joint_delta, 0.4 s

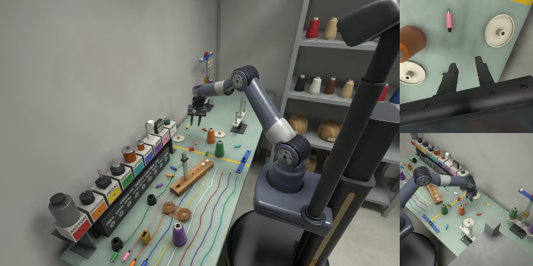R joints 25 54 58 5 59 36, 621 -248 112, 17 0 -99, 88 44 15, 34. Torso joints 437. Base. Camera 125 785 830, 34 -75 -57, -92 -40 -2

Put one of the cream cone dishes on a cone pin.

R458572423507477180500
